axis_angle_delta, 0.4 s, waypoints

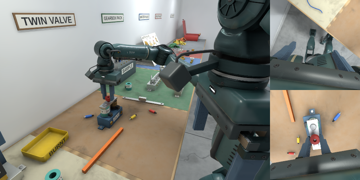R 511 -273 122, 0 -1 -100, 95 -32 0, 26. L 256 133 258, 0 0 -100, 0 -100 0, 110. Base. Camera 377 313 453, 2 -89 -45, -100 -3 0

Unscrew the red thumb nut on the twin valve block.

right position: 0.0 0.3 -0.1; rotation: 0.01 0.02 1.00 52.1; gripper: 1.7
left position: 0.0 0.0 0.0
base: 0.0 0.0 0.0
